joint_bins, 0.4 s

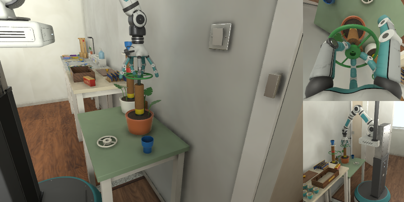R joints -5 38 114 0 28 -75, 537 41 318, 1 1 -100, 18 98 1, 38, tips 0 -26 145, 89 -29 145, 15 21 145, -17 23 146, -89 -29 145. Torso joints 821. Camera 289 -809 510, 33 87 -36, 94 -35 1

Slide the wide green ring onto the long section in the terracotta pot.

128 138 125 128 120 128 37 128 128 128 128 128 128 128 128 128 128 128 128 128 128 128 128
